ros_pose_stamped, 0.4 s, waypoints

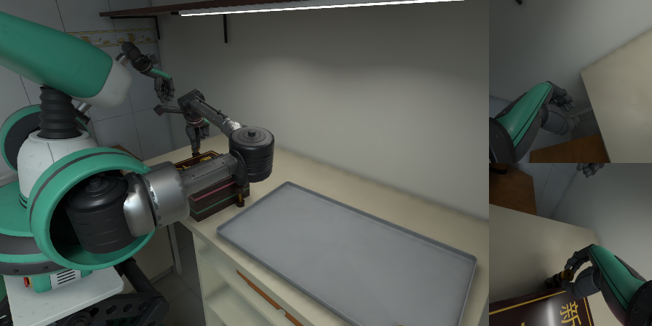R 477 160 124, 0 0 -100, 61 79 0, 19, tips 15 29 124, 24 64 125, 6 62 125, -10 43 56, -22 42 51. L 530 430 244, 1 0 -100, -98 -18 -1, 18, tips 15 -30 124, 21 -63 125, 4 -63 125, -12 -64 121, -28 -65 109. Base. Camera -15 -643 529, 60 66 -46, 73 -68 -3
right_pose: {position: {x: 0.4767, y: 0.1603, z: 0.1235}, orientation: {x: -0.322, y: -0.947, z: -0.001, w: 0.001}}
right_gripper: {position: 0.0190}
right_thumb: {thumb_x: 0.0150, thumb_y: 0.0290, thumb_z: 0.1243}
right_index: {index_x: 0.0238, index_y: 0.0637, index_z: 0.1254}
right_middle: {middle_x: 0.0059, middle_y: 0.0621, middle_z: 0.1254}
right_ring: {ring_x: -0.0103, ring_y: 0.0433, ring_z: 0.0559}
right_little: {little_x: -0.0221, little_y: 0.0421, little_z: 0.0509}
left_pose: {position: {x: 0.5303, y: 0.4298, z: 0.2444}, orientation: {x: -0.767, y: 0.642, z: -0.004, w: 0.002}}
left_gripper: {position: 0.0182}
left_thumb: {thumb_x: 0.0152, thumb_y: -0.0300, thumb_z: 0.1244}
left_index: {index_x: 0.0214, index_y: -0.0631, index_z: 0.1253}
left_middle: {middle_x: 0.0040, middle_y: -0.0633, middle_z: 0.1252}
left_ring: {ring_x: -0.0122, ring_y: -0.0639, ring_z: 0.1214}
left_little: {little_x: -0.0276, little_y: -0.0653, little_z: 0.1093}
base: {forward: 0.0000, left: 0.0000, turn_left: 0.000}

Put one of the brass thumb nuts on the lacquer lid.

right_pose: {position: {x: 0.4770, y: 0.1607, z: 0.1224}, orientation: {x: -0.323, y: -0.947, z: -0.003, w: 0.000}}
right_gripper: {position: 0.0142}
right_thumb: {thumb_x: 0.0148, thumb_y: 0.0300, thumb_z: 0.1238}
right_index: {index_x: 0.0234, index_y: 0.0628, index_z: 0.1248}
right_middle: {middle_x: 0.0061, middle_y: 0.0618, middle_z: 0.1247}
right_ring: {ring_x: -0.0106, ring_y: 0.0428, ring_z: 0.0556}
right_little: {little_x: -0.0217, little_y: 0.0421, little_z: 0.0508}
left_pose: {position: {x: 0.5302, y: 0.4299, z: 0.2444}, orientation: {x: -0.767, y: 0.642, z: -0.004, w: 0.002}}
left_thumb: {thumb_x: 0.0150, thumb_y: -0.0292, thumb_z: 0.1240}
left_index: {index_x: 0.0214, index_y: -0.0629, index_z: 0.1252}
left_ring: {ring_x: -0.0121, ring_y: -0.0633, ring_z: 0.1214}
left_little: {little_x: -0.0276, little_y: -0.0650, little_z: 0.1093}
base: {forward: 0.0000, left: 0.0001, turn_left: 0.000}
